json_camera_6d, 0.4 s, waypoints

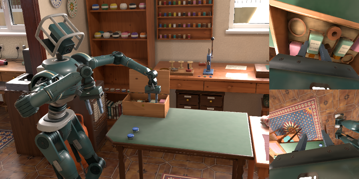R -190 107 1492, 22 93 30, -94 12 33, 49. L 137 89 2254, 4 94 35, -96 -6 28, 40. Base. Camera 1740, -5 -94 -35
{"right": {"position": [-0.190, 0.107, 1.492], "rotation": [-0.267, 0.354, -0.896, -0.938, 0.118, 0.326], "gripper": 0.049}, "left": {"position": [0.137, 0.089, 2.254], "rotation": [-0.282, 0.349, -0.893, -0.958, -0.060, 0.279], "gripper": 0.040}, "base": [0.000, 0.000, 0.000]}

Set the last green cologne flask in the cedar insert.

{"right": {"position": [-0.190, 0.108, 1.492], "rotation": [-0.267, 0.354, -0.896, -0.938, 0.118, 0.326], "gripper": 0.049}, "left": {"position": [0.138, 0.096, 2.257], "rotation": [-0.282, 0.349, -0.894, -0.958, -0.060, 0.279], "gripper": 0.034}, "base": [0.000, 0.000, 0.000]}
